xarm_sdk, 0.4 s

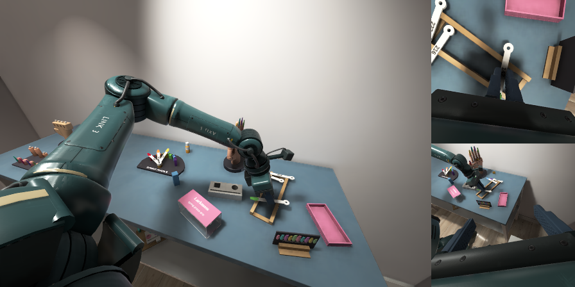R 285 -283 355, 60 57 -56, 74 -66 12, 110. L 476 107 42, 18 -36 -92, -90 -44 -1, 10. Base. Head 35 31. Camera 103 52 440, 70 49 -51, 57 -82 0
right.set_servo_cartesian([284.8, -283.1, 355.1, 168.0, -55.3, 58.2])
right.set_gripper_position(850)
left.set_servo_cartesian([475.7, 106.8, 41.9, -179.7, -23.7, -64.1])
left.set_gripper_position(77)
base.move(0.0, 0.0, 0.0)
head.move(34.9, 30.9)

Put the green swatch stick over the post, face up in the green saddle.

left.set_servo_cartesian([462.3, 156.6, 86.9, -180.1, -23.7, -46.6])
left.set_gripper_position(0)
base.move(-0.1, 0.0, 0.0)
